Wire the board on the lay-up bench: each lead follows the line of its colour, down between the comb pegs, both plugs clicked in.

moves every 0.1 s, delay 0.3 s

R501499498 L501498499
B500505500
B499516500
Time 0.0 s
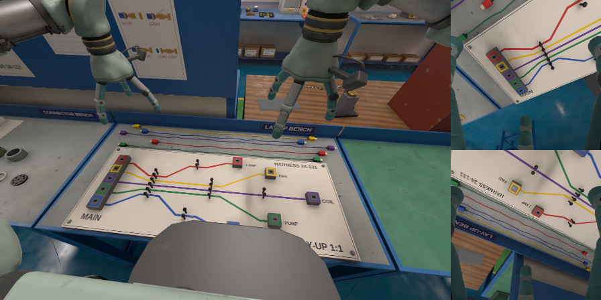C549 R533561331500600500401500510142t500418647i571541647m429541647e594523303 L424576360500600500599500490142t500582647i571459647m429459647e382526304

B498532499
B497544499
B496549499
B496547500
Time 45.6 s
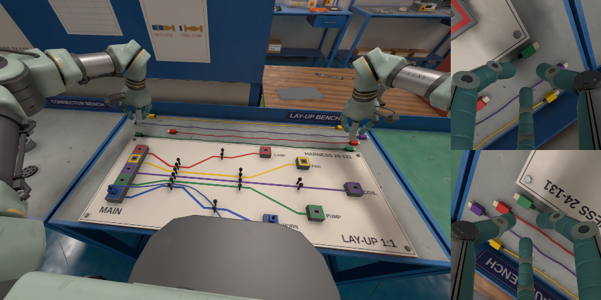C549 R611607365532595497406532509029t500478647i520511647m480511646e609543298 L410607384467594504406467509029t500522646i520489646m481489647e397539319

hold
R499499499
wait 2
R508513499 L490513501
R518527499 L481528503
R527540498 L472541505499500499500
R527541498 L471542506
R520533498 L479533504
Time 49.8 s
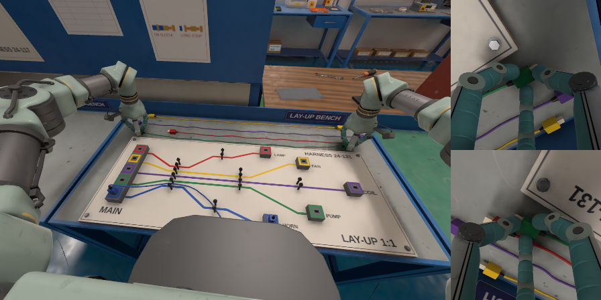C549 R618626369518598498402518511018t500485646i515508646m484508646e608556300 L401626391482598502402482508019t500517646i515492646m484492646e398554321

R489502506497500473500 L504502503503500528500
R492503502496498470500 L505503500502502530500
R494504499496497469500 L505504498502503530500
R494504499496497469500t500501500 L506505498502503530500
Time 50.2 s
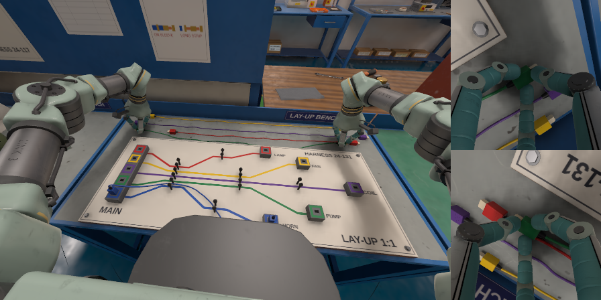C549 R614627373538592495409538514017t500485646i515507646m484508645e598556307 L401627394460591502409460504017t500515646i516493646m485493646e408555326

R495505499496497470500 L505505498502503529500
R495504499497498474500m503500500 L505504498502503525500
R497503499498498483500i497500499 L503502498501502517500
hold
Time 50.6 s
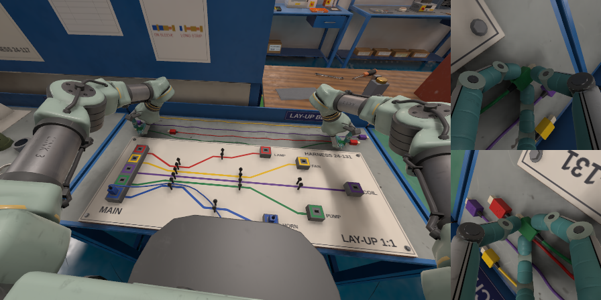C549 R613628373567573492427568509016t500485646i516507646m485507645e588558313 L401628394432573506427432505016t500515646i516494646m485494646e419557329

Rt500501500i496501499m502502500
hold
R500499498500500500500m502502500 L500498498
Ri495500499
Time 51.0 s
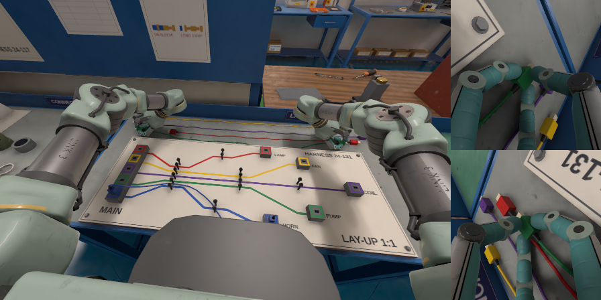C549 R613628373578562493438578507015t500486646i516506646m486505645e582561315 L402628394422562508438422506016t500515646i516495646m485494646e424559330

hold
hold
Rm503501500
L500499498
R501501498499500498500t500501500 L500500498501500503500
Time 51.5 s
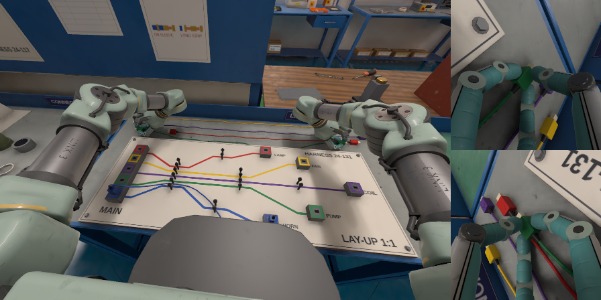C549 R613628373578562493438579507015t500487646i516506646m485505645e582561315 L402628394422562508438422506016t500515646i516494646m485494646e424559330

R501502498499500496500 L500501498501500505500
Ri495500499
L500501498
hold
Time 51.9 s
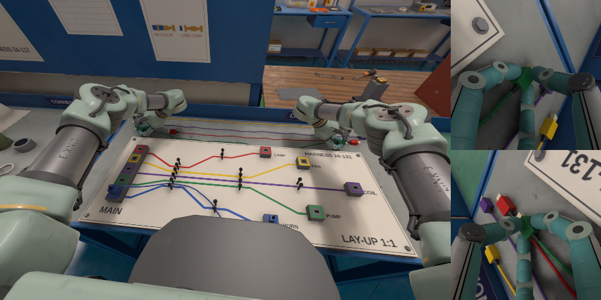C549 R613628373579561493439579506014t500487646i516506646m485505646e581561315 L402628394421561508439421505016t500515646i516494646m485494646e425560331

Ri495501499
hold
hold
Rt500505498i490498496m508500497 Lt500496498i491501497m508501497
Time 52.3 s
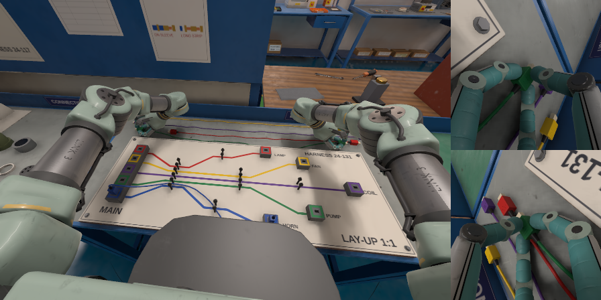C549 R613628374580559492441581506014t500487646i515505646m485504646e580562316 L402628394419559508441419505015t500515646i516495645m485495646e426560331

Rt500509496i485495493m514496494 Lt500492496i486504494m513504494
Rt500511495i482493491m517495492 Lt500490495i483506492m516506492
Rt500510495
Ri482494491 Lt500494497m516505492
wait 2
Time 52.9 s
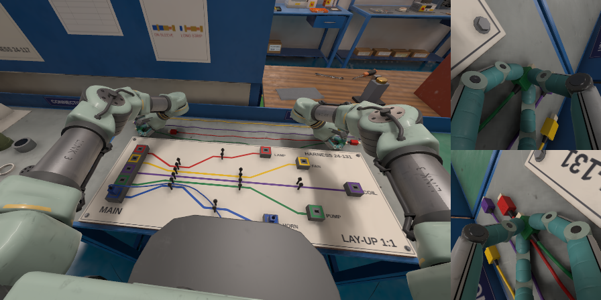C549 R613628374580559492441581506011t500490645i515504646m486504645e580562316 L402628394419559508442419505011t500511644i514496645m486496645e426560331

hold
Li483504492m517504492
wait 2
R501487494 L500490495
R500473490 L500479491t500495498
R500453485 L500463486i483504491
R498439481 L500453481m517505491
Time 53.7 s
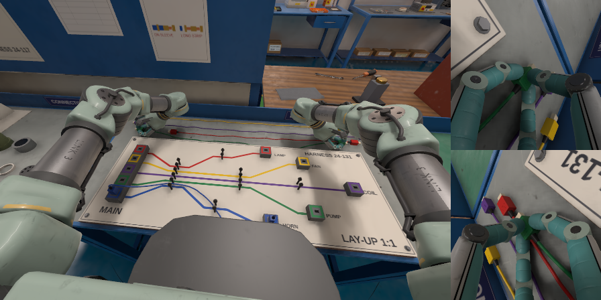C549 R613628373580559492441581506010t500491645i514504646m486504645e580562315 L402628394419559508442419505011t500510643i514496645m486496645e426560331

R498431479m517494491 L500448479500500500500i482504491
R498430479 L500448478499501499500
R499435479500501501500 L501452478496503498500t500497498m518504491
R500441480500501502500 L501458476493505495500
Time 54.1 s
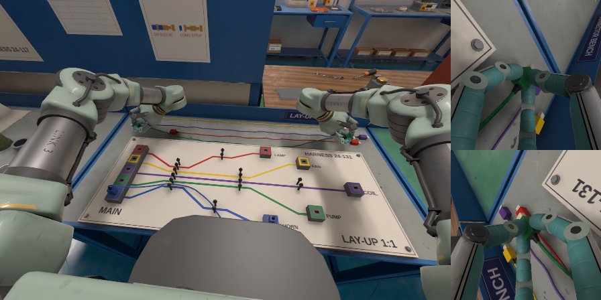C549 R612611368580559493441581506010t500492644i514505646m486504646e588545312 L402615389419559509442419505010t500510644i514496645m486495645e419547329

R502450480500501503500 L502467472489509492500
R503457480500500504500 L502475469485513488500
R504465480500500505500 L503483466481517485500
R504470480500500506500 L504488465478519483500
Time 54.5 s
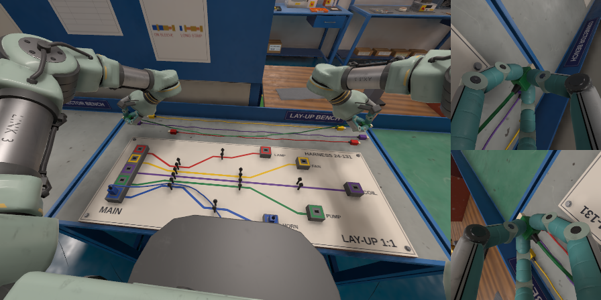C549 R612591362579561493440579506010t500492644i514505646m486504646e593529306 L403601382423563509439422513010t500510643i514496645m486495645e411532324

R505474480500501507500 L504492465476521481500t500497499
R505475481500500507500 L504493465475521481500
R505475481500500507500 L504494465475522480500
R504475481501500506500 L504494464475521481500m519504490
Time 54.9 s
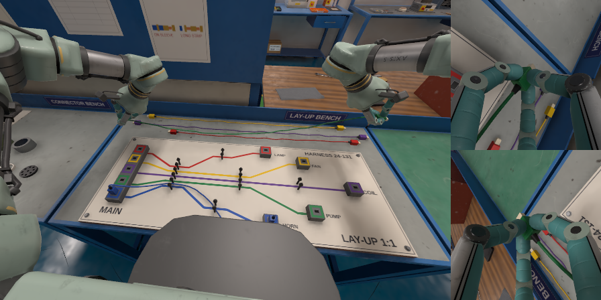C549 R614580355574566493434575507010t500492644i514505646m486504646e599520299 L404597370439579506432444547011t500510643i514496645m486495645e399525316

R503475480501501506500 L504494464476521480500i481504490e474503482
R502475480501501506500 L504494464476521480500e477507485
R501476481500500507500 L504496465475522480500m519503491e480508487
R499477482500500507500 L504498465475522480500m518503491
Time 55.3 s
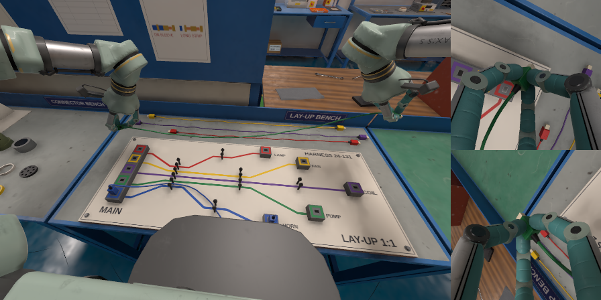C549 R615573350570571493429570507010t500492644i514505646m486504646e604515292 L406596359456590496436472572010t500510644i514496645m486495645e389523309

R498479483500500507500 L504502465475522481500t500498499i482503491
R497480483501500506500 L505506465476522481500
R496481484501500506500 L504511465475522481500i481503490e494514500
R495482484500500505500 L504514465475522480500e494520502
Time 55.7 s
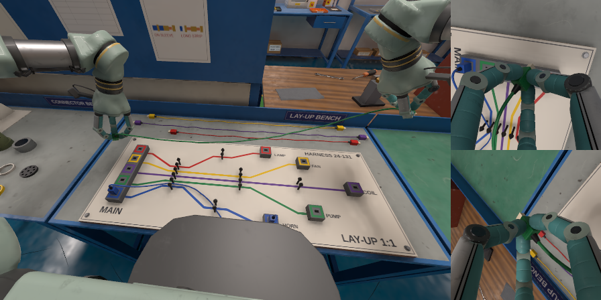C549 R615566345564576493424565507010t500492644i514505646m486504646e608510285 L408596348474594479454507589010t500510644i514495645m486495645e382525304

R494483485500500505500 L504516465475522480500m519503490
R493485486500500505500 L505517466476521481500
R492487488501500505500 L505521471480518484500
R491489490 L504523477484514487500
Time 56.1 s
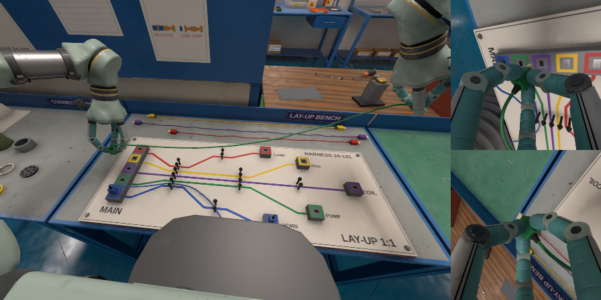C549 R613561340559580494420560508010t500492644i514505646m486504646e610507280 L410600336487590458482540590010t500510644i514495645m486495645e379530304

R491493494 L502524485490509492500e501522507
R492496497 L501521492e500523506
L500513497t500499499e500516504
L500506499
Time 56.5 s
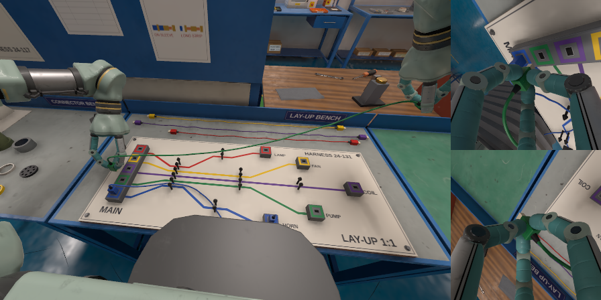C549 R610557337556583495418556508010t500492644i514505646m486504646e610505277 L411607327491581442506558581010t500510644i514495645m486495645e379536306

Lt500499500
R500499498
hold
hold
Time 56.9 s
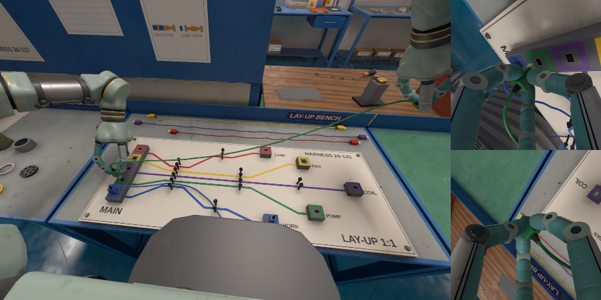C549 R609557337556583495418556508010t500492644i514505646m486504646e610505278 L411611327491580441507560580011t500510643i514495645m486495645e379540306

Lm520502490
hold
hold
R498499499 L500502500504500499500
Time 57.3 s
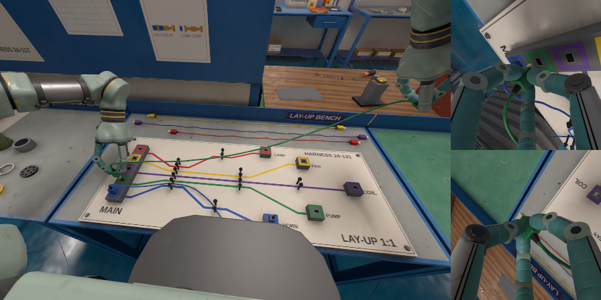C549 R608557337556583494418556508010t500492644i514505646m486504646e610505278 L411611327491580441507559580011t500510644i514495645m486495645e379540306

R496498499500500501500t500510494i478490487m521492488 L501505501507499499500t500496498i476506486m524505486
R492498500t500511493m522492487 L501507500t500495497i475506485m525506485
R490498500i477490486 L502506498
R489498500t500510494 L502506496t500496498
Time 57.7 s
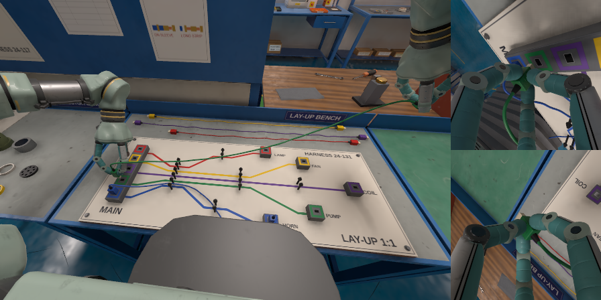C549 R608557337556583494417556508009t500492644i514505646m486504646e610504278 L411612327492583445507556583010t500509644i514495645m486495645e378540305

R489499500 L502506496i476506486m525505486
R491499500t500509495 L502506497
R492499500 L501505498
L500506499t500497499
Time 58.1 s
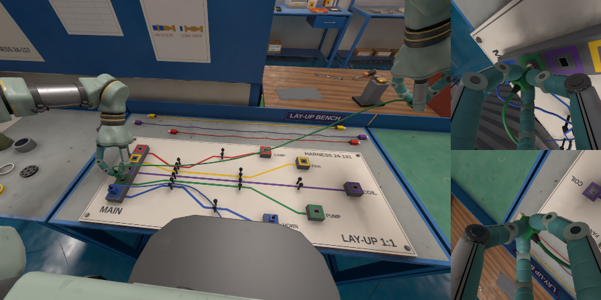C549 R605557337555583494417556508008t500493643i514505646m486504646e608504279 L412615327493584446507554584010t500509643i514495645m486495645e377542304

L500507499t500498499
hold
Li475506485
L499502498
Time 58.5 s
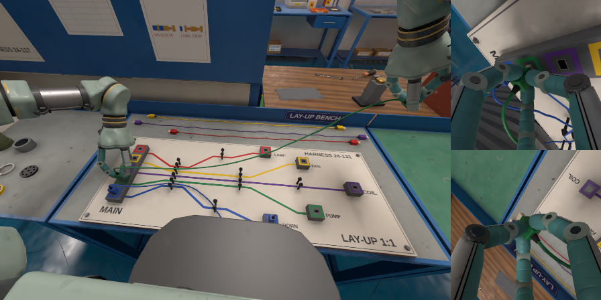C548 R602557337555583494417556508009t500493643i514505646m486504646e607504280 L412616327493584446507554584009t500508643i514495645m486494645e377543305

L499501498t500499500
L499500498m525506485
hold
hold
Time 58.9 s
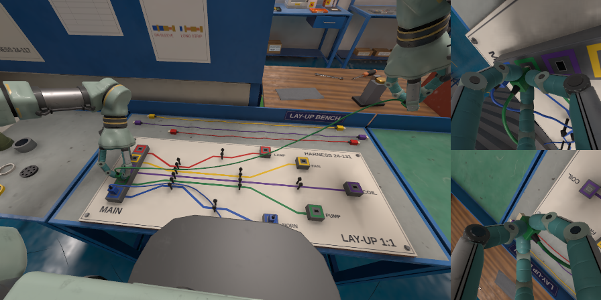C548 R603557338555583494417555508009t500493643i514505646m486504646e607504281 L412616327493584446507554584009t500508643i514495645m486494645e377543305

R500498498
hold
Lt500499500
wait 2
Li475505485
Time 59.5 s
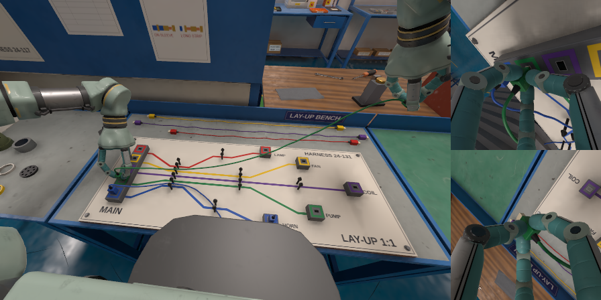C549 R603557337555583494417556508009t500493643i514505646m486504646e607504280 L412616327493584446507554584010t500509643i514495645m486494645e377543305

Li486504493m514505493
L500500500t500500499i498500500m502500500
L500499500502500500500t500502500i501499500m499499500
L500497500505500499500t500503500i502499500m498499500
L499495499511500498500t500504500i502499499m498499499
Rt500508496i476491486m523492487 L499491498517500497500t500503500
L500489495523500497500
L500487493527500497500i500500501m500499500
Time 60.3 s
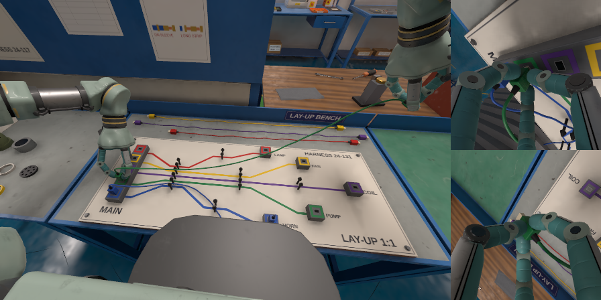C549 R603557337555583494417556508009t500493643i514505646m486504646e607504280 L412616327493586450507550586016t500511643i516494645m483493646e375543303

L500488491528500496500
L499489491527500496500i499500500
L499491491523500497500
L500493493518500498500
